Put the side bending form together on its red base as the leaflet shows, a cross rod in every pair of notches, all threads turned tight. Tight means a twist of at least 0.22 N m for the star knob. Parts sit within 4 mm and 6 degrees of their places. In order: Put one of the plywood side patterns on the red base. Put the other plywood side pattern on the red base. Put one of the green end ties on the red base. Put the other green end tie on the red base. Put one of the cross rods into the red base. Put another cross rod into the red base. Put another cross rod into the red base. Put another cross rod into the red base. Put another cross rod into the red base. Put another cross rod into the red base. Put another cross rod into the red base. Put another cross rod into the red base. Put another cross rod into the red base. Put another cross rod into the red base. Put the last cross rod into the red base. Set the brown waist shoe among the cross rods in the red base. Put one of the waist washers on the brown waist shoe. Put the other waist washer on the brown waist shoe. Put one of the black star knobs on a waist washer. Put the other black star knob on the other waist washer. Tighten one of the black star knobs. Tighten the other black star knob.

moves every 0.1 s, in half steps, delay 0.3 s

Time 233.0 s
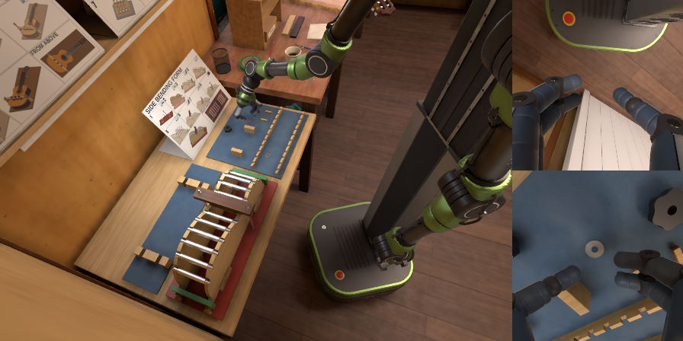C556 R467751493500600500580500560031t500475630i512524630m488524631e542654458 L600797331500600500599500517034t500526646i512475647m488475647e607658331

R500520494
R500536494
R500544497
R501542499
R501534499
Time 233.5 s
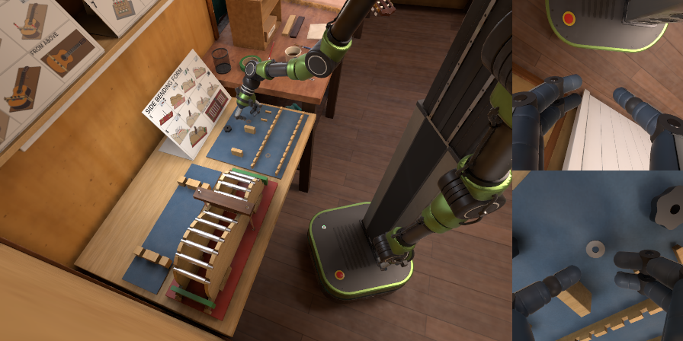C556 R467753493500600500580500560031t500475630i512524630m488524631e540653459 L600797331500600500599500517034t500526646i512475647m488475647e607658331

R501520499
R503510500
hold
hold
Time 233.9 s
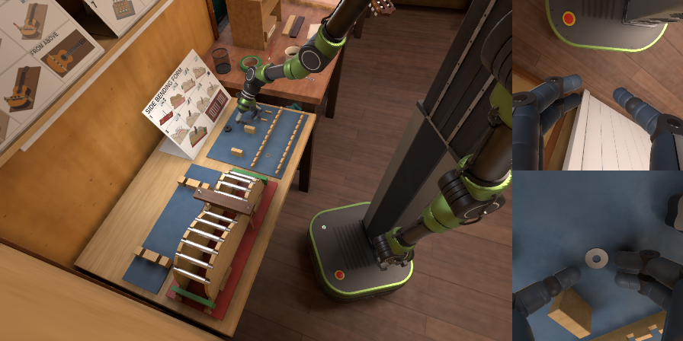C556 R467759492500600499580500560031t500475630i512524630m488524631e535650463 L600797331500600500599500517034t500526646i512475647m488475647e607658331

Rt500499501
R503502500501500499500
hold
hold
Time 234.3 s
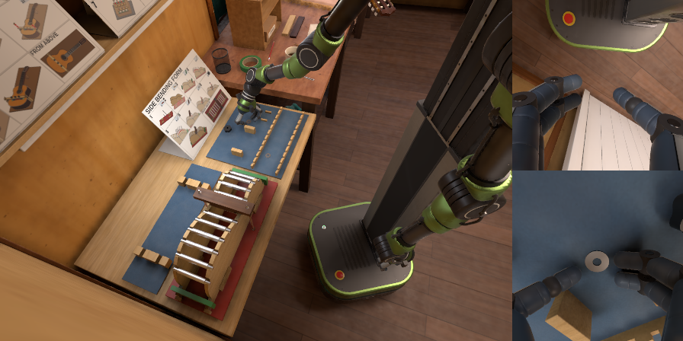C556 R467760492500600500580501560031t500475629i512524630m488524631e535650463 L600797331500600500599500517034t500526646i512475647m488475647e607658331

hold
Rt500503501i500496500m500496500
Rt500504501i500495500m500495500
Rm500495500
Rt500505500i500495500m500495500
Rt500505500i500495500m500495500
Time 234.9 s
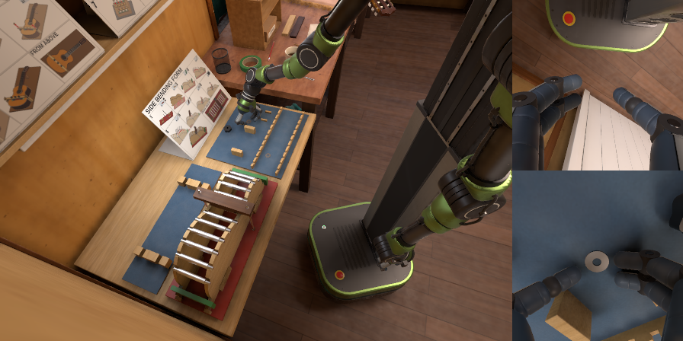C556 R467759492500600500580500560029t500476629i512522630m488522631e535650463 L600797331500600500599500517034t500526646i512475647m488475647e607658331

Ri500495500m500495500
Rt500504501i500495500m500495500
Rt500504501i500495500m500495500
Rt500504501i500495500m500495500
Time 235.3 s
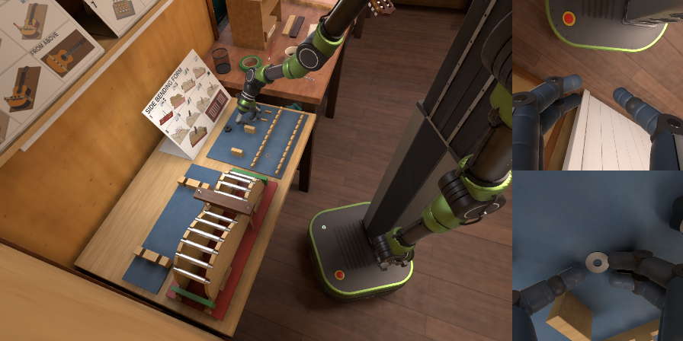C556 R466760493500600500580500560018t500482629i512516630m488516631e535650463 L600797331500600500599500517034t500526646i512475647m488475647e607658331

Rt500499501i500500499m500495500
Ri500500499m500495500
Rt500498500m500495500
Rt500501500m500500499
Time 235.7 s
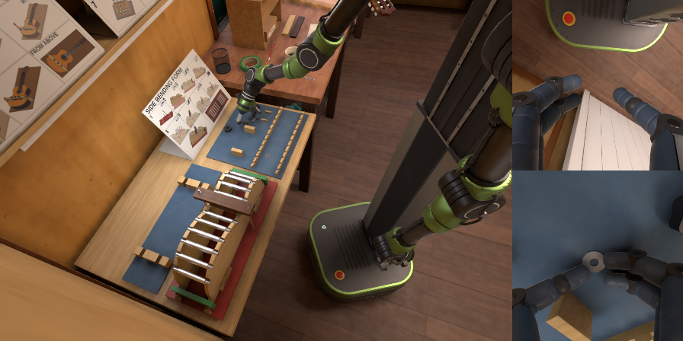C556 R466759493500600500580500560010t500484630i512514632m488511631e535650463 L600797331500600500599500517034t500526646i512475647m488475647e607658331

Rt500503499i500498499m500500499
Rt500504499i500497499m500500499
hold
hold
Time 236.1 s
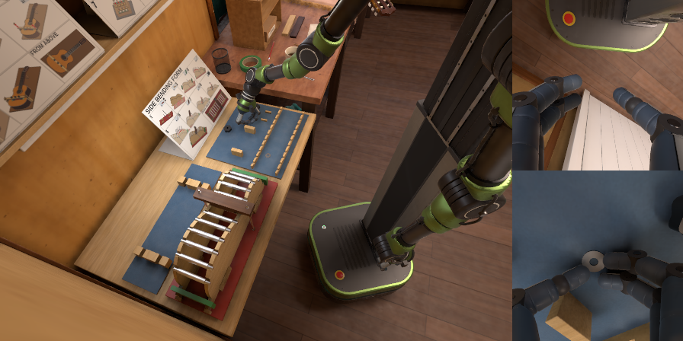C556 R466760493500600500580500560009t500484629i512514631m488508630e535650463 L600797331500600500599500517034t500526646i512475647m488475647e607658331

R506496497
R506488497
R504472496i500496498
R499454490
R492436464500498500500
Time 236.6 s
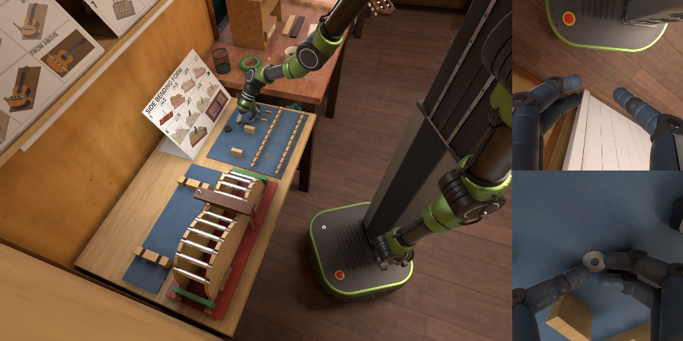C556 R467759493500600500580500560008t500485629i512514631m488507630e536650463 L600797331500600500599500517034t500526646i512475647m488475647e607658331

R483422434500496500500
R475422401500494500500
R469428380500492500500
R464436365500490500500
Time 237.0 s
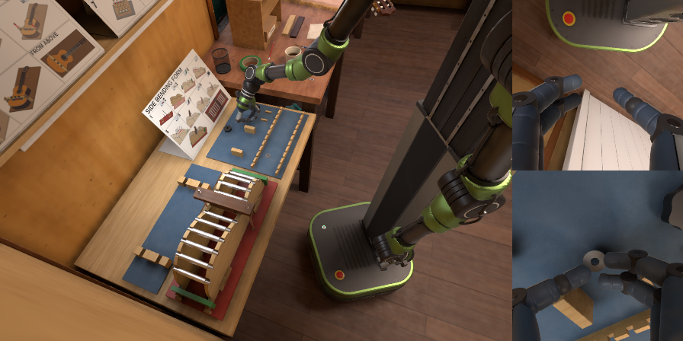C556 R466754491500600500580500560008t500485629i512514631m488507630e540653459 L600797331500600500599500517034t500526646i512475647m488475647e607658331

R463442361499490501500
R462444359499490501500
R463446358499490501500
R462444359499490501500
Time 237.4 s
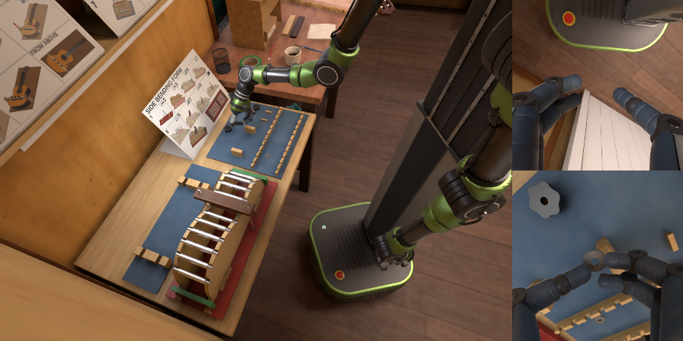C556 R461741472500600501577499564008t500485629i512514631m488507630e548657447 L600797331500600500599500517034t500526646i512475647m488475647e607658331

R465446359499492501500
R463446361499492501500
R463446358497492500500
R462444359497490500500
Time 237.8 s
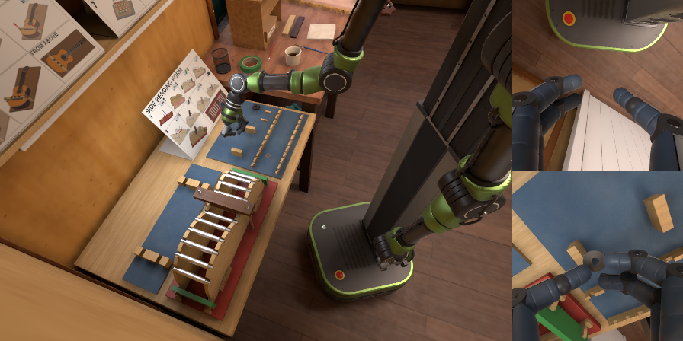C556 R454733449500600501573500568008t500485629i512514631m488507630e549658442 L600797331500600500599500517034t500526646i512475647m488475647e607658331

R462444359500490500500
R462444359499490501500
R465446359499490501500
R465446359499490501500
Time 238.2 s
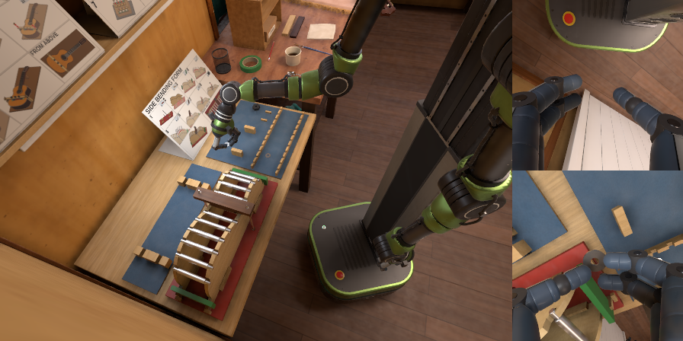C556 R448725427500600500570500571008t500485629i512514631m488507630e545657437 L600797331500600500599500517034t500526646i512475647m488475647e607658331

R465446359499490499500
R463444361500490500500
R463444361499492501500
R463446364499492501500
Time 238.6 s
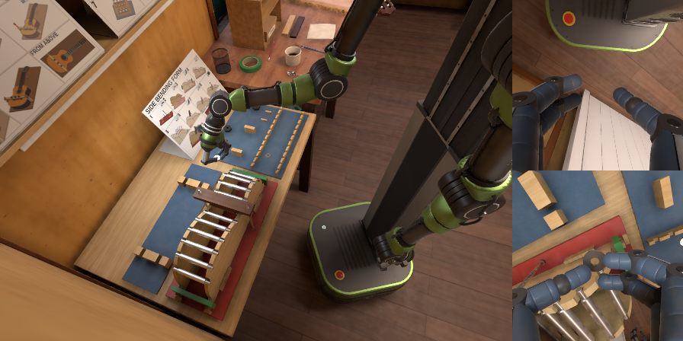C556 R442716405500600500566500575008t500485629i512514631m488507630e538654432 L600797331500600500599500517034t500526646i512475647m488475647e607658331

R467450371499492501500
R473466395
R482486427499494501500
R492498459
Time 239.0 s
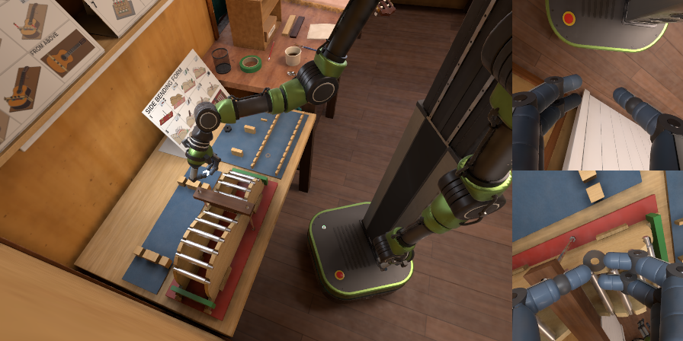C556 R436708383500600500563500578008t500485629i512514631m488507630e528649423 L600797331500600500599500517034t500526646i512475647m488475647e607658331

R497500481
hold
hold
hold
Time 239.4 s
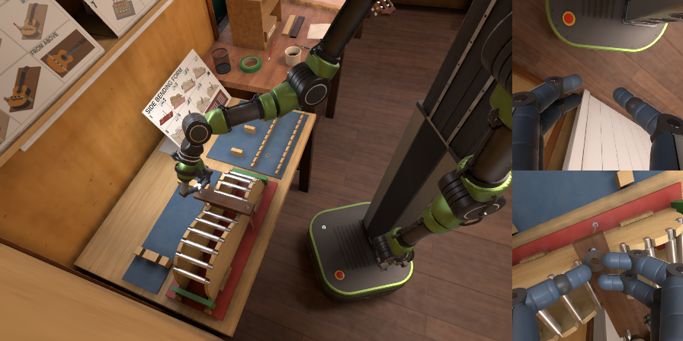C556 R433706371500600500560500580008t500485629i512514631m488507630e523646418 L600797331500600500599500517034t500526646i512475647m488475647e607658331

hold
hold
R503498503
hold
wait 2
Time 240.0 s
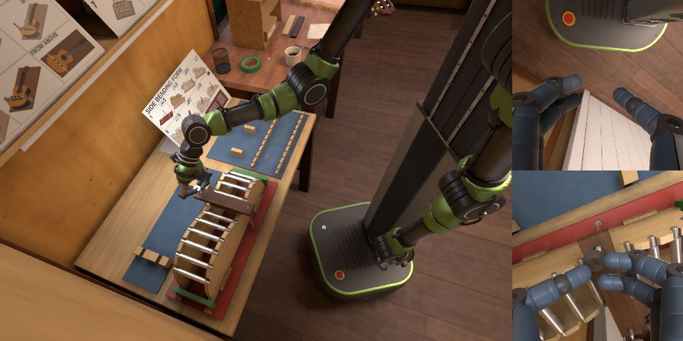C556 R432705371499600500560501580008t500485629i512514631m488507630e523646418 L600797331500600500599500517034t500526646i512475647m488475647e607658331

hold
R503510503
R504520504
R504528504
R503530503
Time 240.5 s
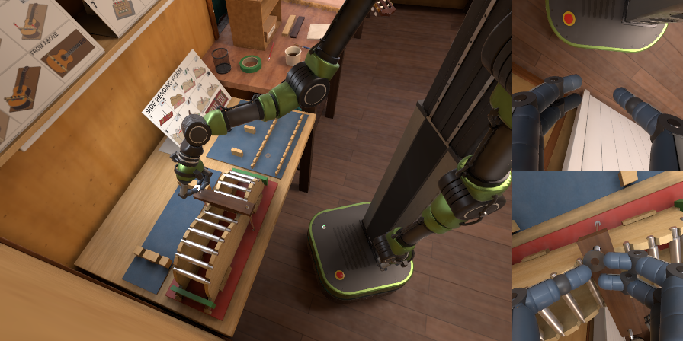C556 R432705371499600500560501580008t500485629i512514631m488507630e523646418 L600797331500600500599500517034t500526646i512475647m488475647e607658331

R501528501
R501524501t500502499m500499500
R501518501t500501500i500499500m500499500
Rt500499500i500501500m500501500
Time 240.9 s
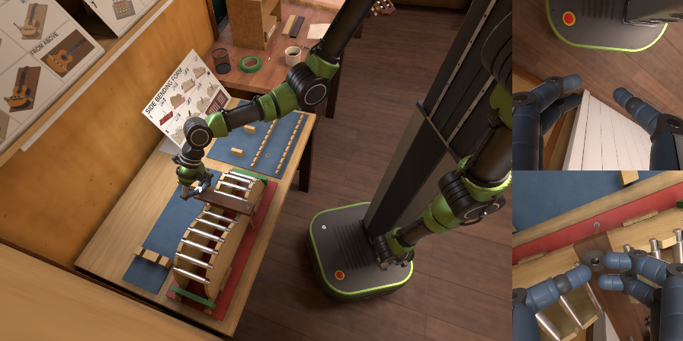C556 R433710372499600500560501580008t500485629i512514631m488507630e523646418 L600797331500600500599500517034t500526646i512475647m488475647e607658331

Rt500498500i500503500m500503500
Rt500496500i500504500m500505500
Rt500494500i500506500m500512501
Rt500496500i500504500m500511501
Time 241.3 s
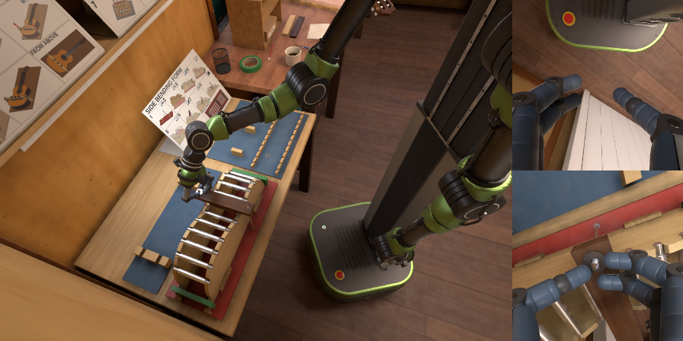C556 R432713372499600500560501580009t500485629i512514631m488507630e523645418 L600797331500600500599500517034t500526646i512475647m488475647e607658331

hold
hold
Rm500502500
hold
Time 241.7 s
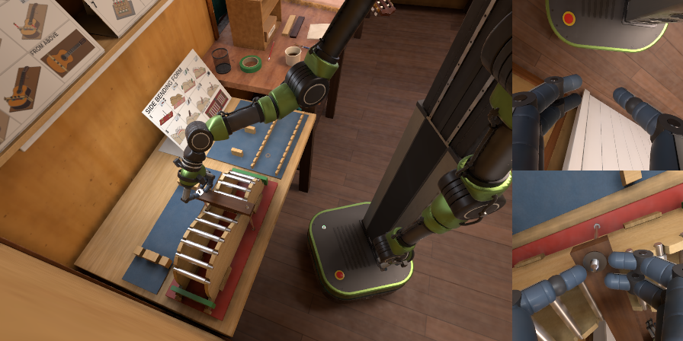C556 R433713372499600500560501580022t500479629i512520631m488517630e523645418 L600797331500600500599500517034t500526646i512475647m488475647e607658331

hold
R503486500
R506472503t500496500i500504499m500504500
R519460521
R536460543t500496500
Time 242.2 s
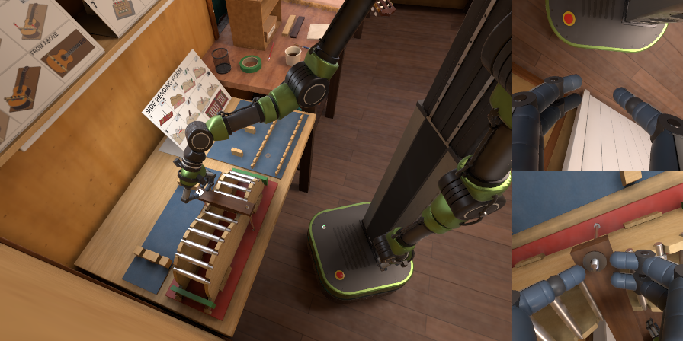C556 R433712372499600500560501580023t500479629i512520631m488520631e523646418 L600797331500600500599500517034t500526646i512475647m488475647e607658331

R557484569501502499500
R573512590
R583536600
R587546605
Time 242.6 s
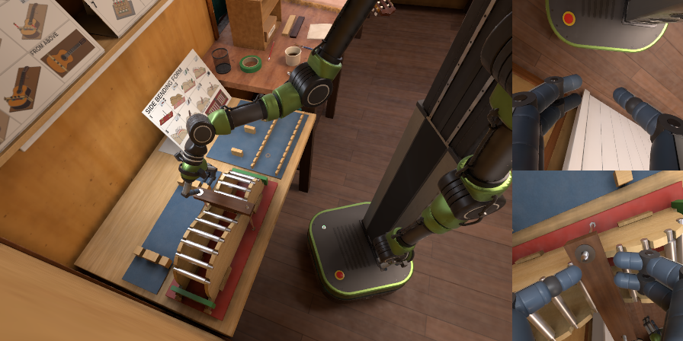C556 R437707376499600500560501580031t500475629i512524630m488524631e529649422 L600797331500600500599500517034t500526646i512475647m488475647e607658331

R587552605
R587554605
R585558603
R584562602500502500500
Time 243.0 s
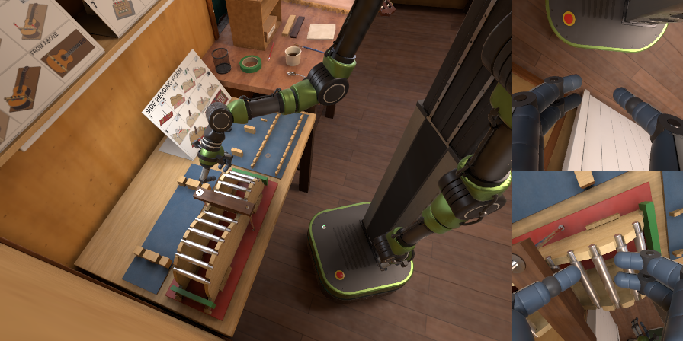C556 R450713393499600500561500579032t500475629i512524630m488524631e544656430 L600797331500600500599500517034t500526646i512475647m488475647e607658331

R583570598
R580574595
R580578595
R579578593
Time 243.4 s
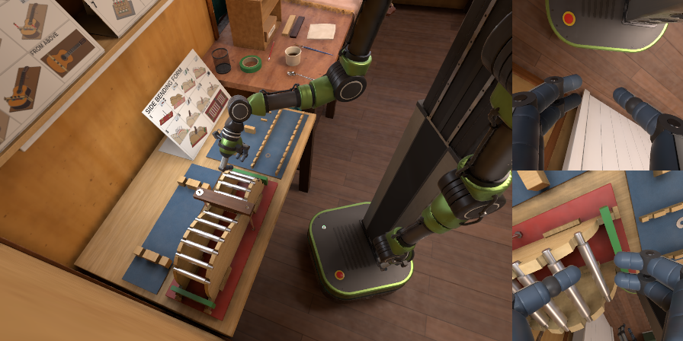C556 R463723409500600500561501579032t500475629i512524630m488524631e559659436 L600797331500600500599500517034t500526646i512475647m488475647e607658331

R579580593
R578580592
R576578590
R571572584
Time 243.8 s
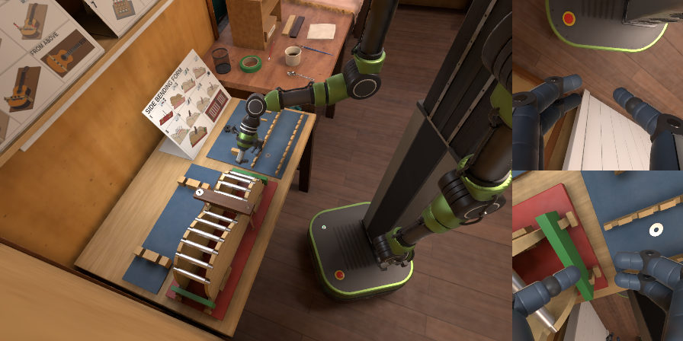C556 R475736424499600500562501579032t500475629i512524630m488524631e570660438 L600797331500600500599500517034t500526646i512475647m488475647e607658331

R559558568501502499500
R543542550
R526524528
hold
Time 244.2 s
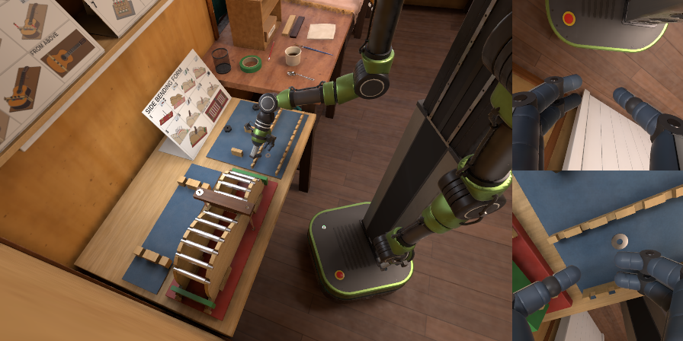C556 R486747437500600499562501579032t500475629i512524630m488524631e576660436 L600797331500600500599500517034t500526646i512475647m488475647e607658331

hold
R501500501
hold
hold
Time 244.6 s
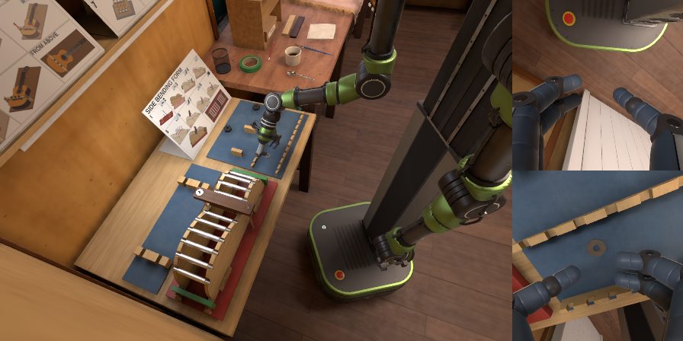C556 R489751441500600500562500578032t500475629i512524630m488524631e576660436 L600797331500600500599500517034t500526646i512475647m488475647e607658331

R500510500
R499522499500498500500
R500536497
R501544499
R501544499
R501536499
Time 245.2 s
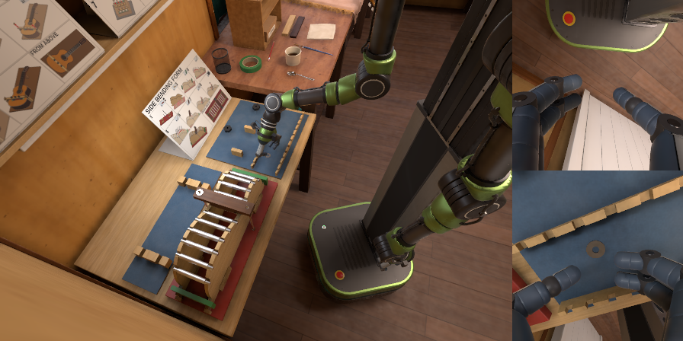C556 R489752441500600500562500579032t500475629i512524630m488524631e575660436 L600797331500600500599500517034t500526646i512475647m488475647e607658331

R500522500
hold
hold
hold
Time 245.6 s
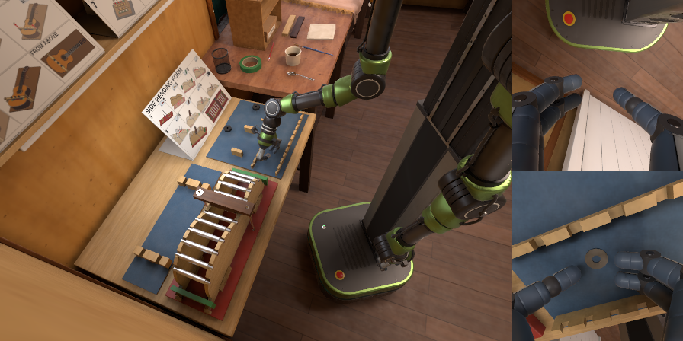C556 R489758441500600500562500579032t500475629i512524630m488524631e572660437 L600797331500600500599500517034t500526646i512475647m488475647e607658331

hold
Rt500504501i500495500m500495500
hold
Rm500495500
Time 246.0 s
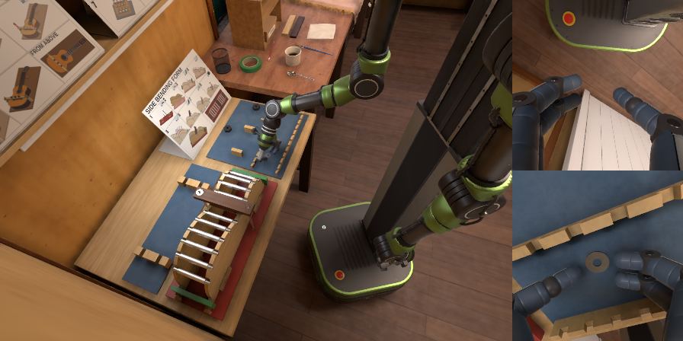C556 R489759440500600500562500579031t500475629i512524630m488524631e572660437 L600797331500600500599500517034t500526646i512475647m488475647e607658331

Rt500504501i500495501m500495500
Rt500504500i500495500m500495500
Rt500505500i500495500m500495500
R504504502t500505500i500495500m500495500
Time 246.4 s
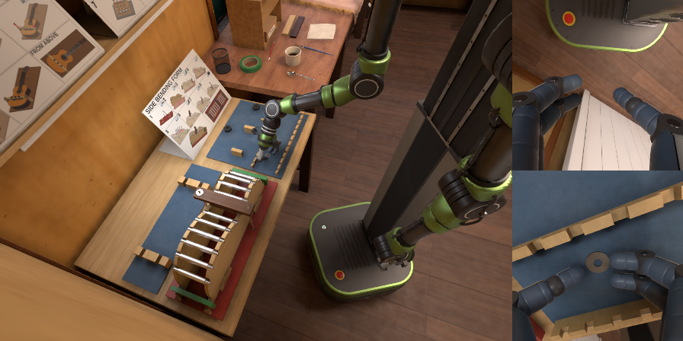C556 R488759440500600500562500579022t500479629i512519630m488519631e572660437 L600797331500600500599500517034t500526646i512475647m488475647e607658331

Ri500495500m500495500
Rt500504501i500495500m500495500
Rt500499501i500500499m500495500
Rm500495500
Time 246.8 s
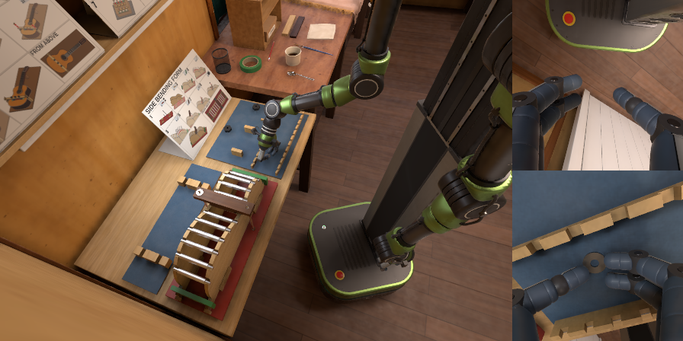C556 R488760441500600500562500579012t500484629i512514631m488513631e572660437 L600797331500600500599500517034t500526646i512475647m488475647e607658331

Ri500500499m500495500
Rt500501500i500499500m500500499
Rt500503499i500497499m500500499
Rt500504499m500500499
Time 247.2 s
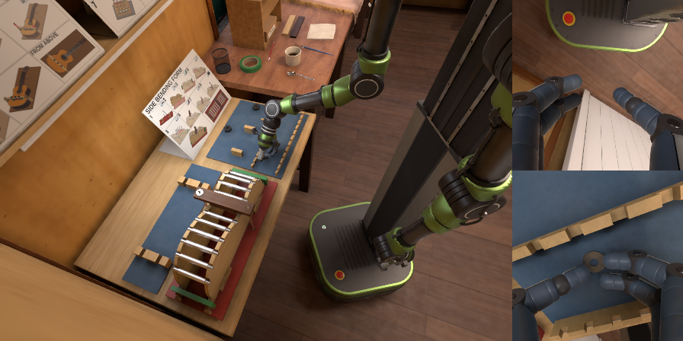C556 R489759441500600500562500579009t500484629i512514630m488507631e572660437 L600797331500600500599500517034t500526646i512475647m488475647e607658331

Rm500499499
R503500500
R503494500t500503499
R503484500i500496498
R501472499
R499456484
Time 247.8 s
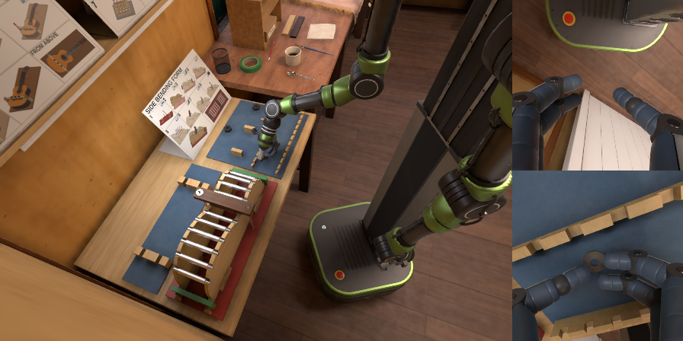C556 R489759441500600500562500579008t500485629i512514631m488507629e572660437 L600797331500600500599500517034t500526646i512475647m488475647e607658331

R494442457
R487428429
R485420406
R483416394
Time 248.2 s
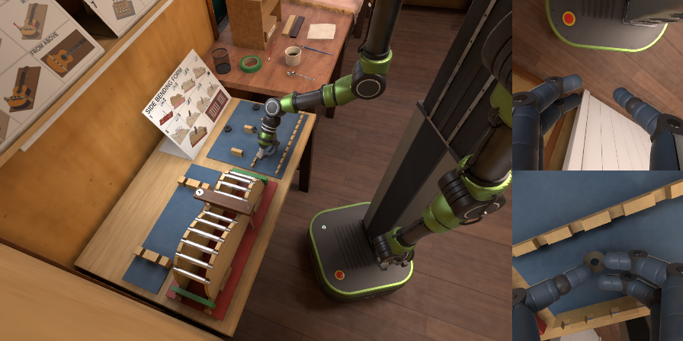C556 R489755440500600500562500579008t500485629i512514631m488506629e575660437 L600797331500600500599500517034t500526646i512475647m488475647e607658331

R481416390
R482414387
R482414387
R480414386
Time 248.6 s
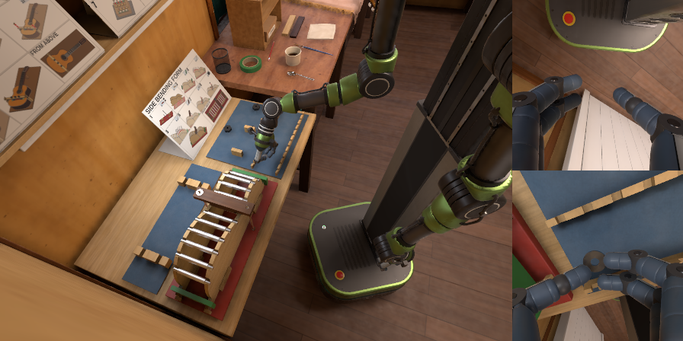C556 R486744428500600501562499579008t500485629i512514631m488506629e578660437 L600797331500600500599500517034t500526646i512475647m488475647e607658331

R480416386497498500500
R480420383
R479426379
R479434376
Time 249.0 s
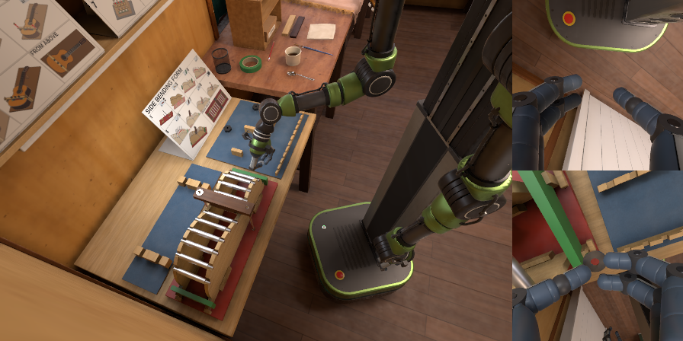C556 R483729408500600501562499579008t500485629i512514631m488506629e576660439 L600797331500600500599500517034t500526646i512475647m488475647e607658331

R479438373
R478440371
R478440371
R478442374
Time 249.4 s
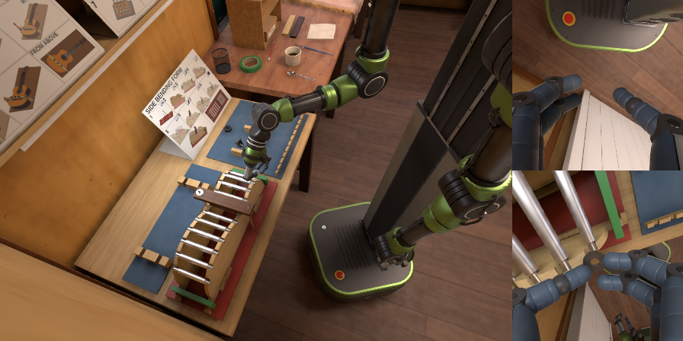C556 R479718389500600500561500579008t500485629i512514631m488506629e567660437 L600797331500600500599500517034t500526646i512475647m488475647e607658331

R481444377499498501500
R484458396
R488478422
R494494452
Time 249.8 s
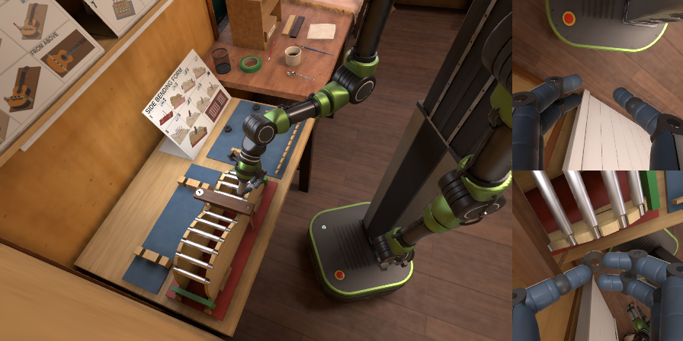C556 R475709368500600500561500579008t500485629i512514631m488506629e557659429 L600797331500600500599500517034t500526646i512475647m488475647e607658331

R498500474
hold
hold
hold
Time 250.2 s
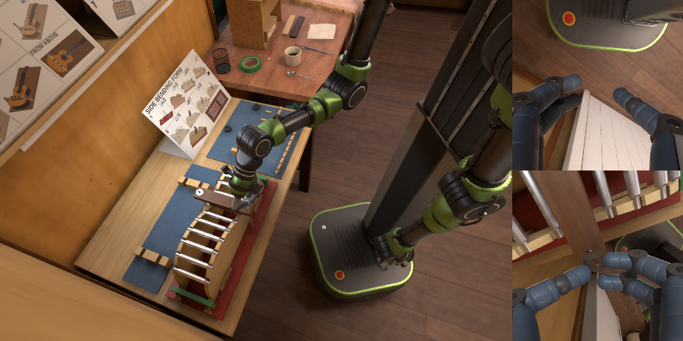C556 R473706356500600500560500580008t500485629i512514631m488506629e551657423 L600797331500600500599500517034t500526646i512475647m488475647e607658331

R503510503
R504520502500502500500
R504528502
R504528502
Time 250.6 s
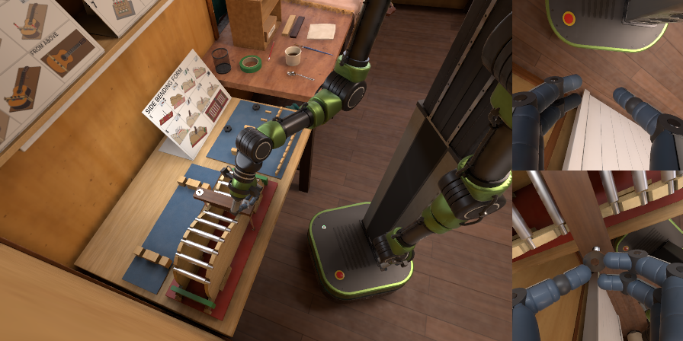C556 R473706355500600500560500580008t500485629i512514631m488506629e551657423 L600797331500600500599500517034t500526646i512475647m488475647e607658331

R503526503
R503524503t500502499i500497499
R501516501t500501500i500499500
R501510501t500499500i500501500m500501500
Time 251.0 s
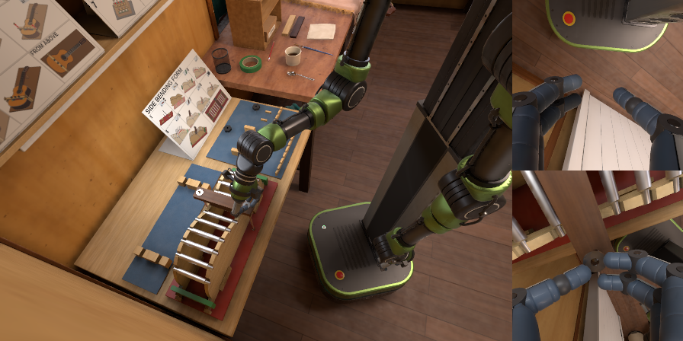C556 R474710355500600500561500579008t500485629i512514631m488506629e552657423 L600797331500600500599500517034t500526646i512475647m488475647e607658331

Rt500497500i500502500m500503500
Rt500496500i500504500m500504500
Rt500494500i500506500m500512501
Rt500496500m500511501
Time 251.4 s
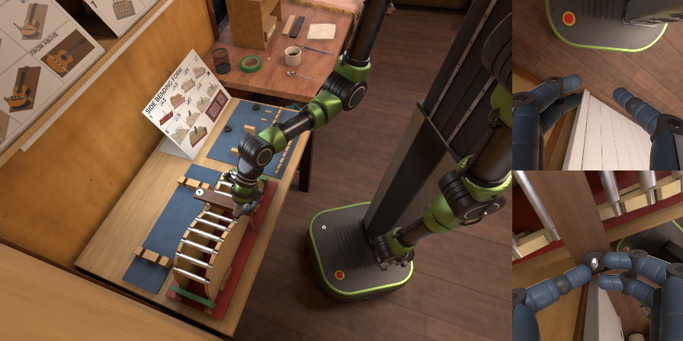C556 R474713355500600500561500579009t500485629i512514631m488507629e552657423 L600797331500600500599500517034t500526646i512475647m488475647e607658331

Ri500503499
hold
hold
Rm500501500
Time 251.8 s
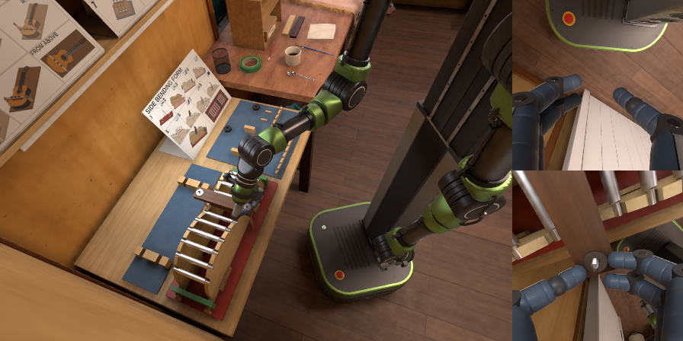C556 R474713355500600500561500579022t500479629i512520631m488517630e552657423 L600797331500600500599500517034t500526646i512475647m488475647e607658331

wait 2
R501486501
R501472501
R501450501
R501436501
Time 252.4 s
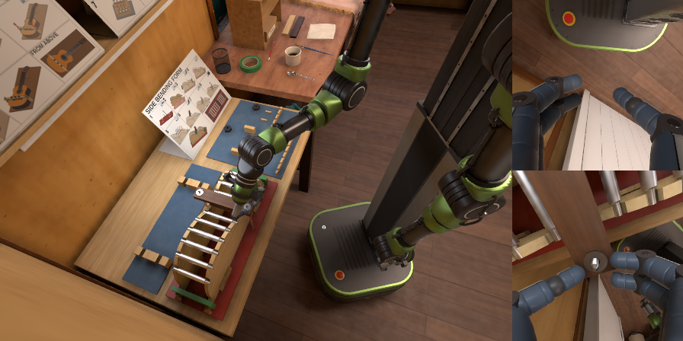C556 R474712355500600500561500579024t500479629i512520630m488520630e552657423 L600797331500600500599500517034t500526646i512475647m488475647e607658331

R501434501
R504446502
R504464502
hold
